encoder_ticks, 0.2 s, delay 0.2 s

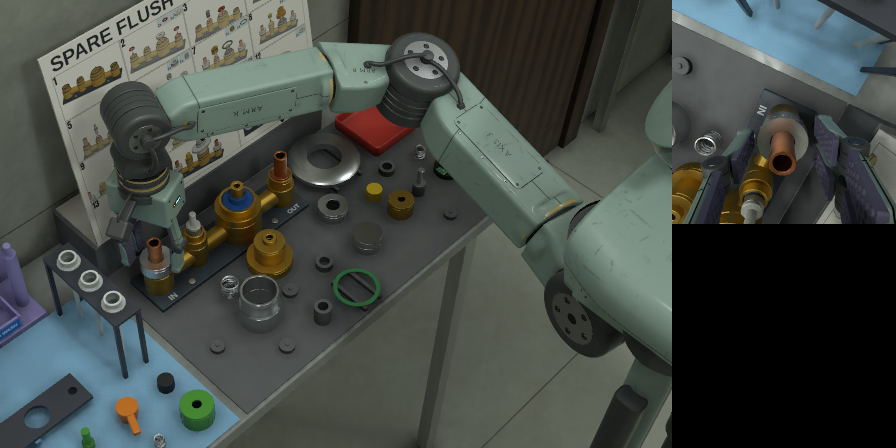R joints 10 105 -87 81 -75 95 -44, 716 305 78, 0 0 -100, 90 43 0, 53. Torso joints 570. Camera -94 815 1246, 45 -47 -76, -70 -72 4
2160,3248,1057,2967,1193,3133,1551,53,570

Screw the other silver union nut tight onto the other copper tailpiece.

2172,3276,1087,2960,1217,3168,1504,56,570
